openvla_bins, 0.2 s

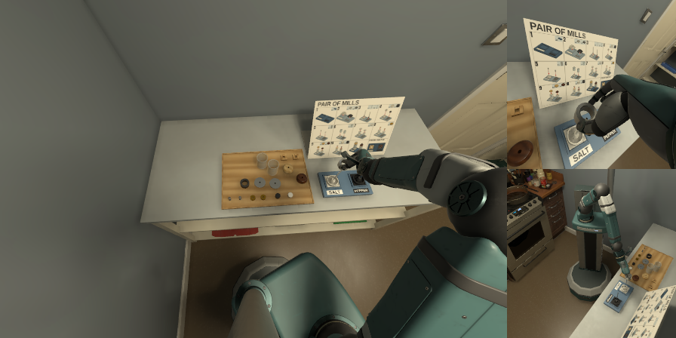R 378 -26 778, -24 22 95, 73 -60 33, 26, tips 15 18 124, 15 73 125, 7 44 63. Base. Head 62 62. Camera 885, 0 -47 -88

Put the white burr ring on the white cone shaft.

133 127 127 128 129 128 27 128 128 128 128 128 128 128 128 128 128 128 128 128 128
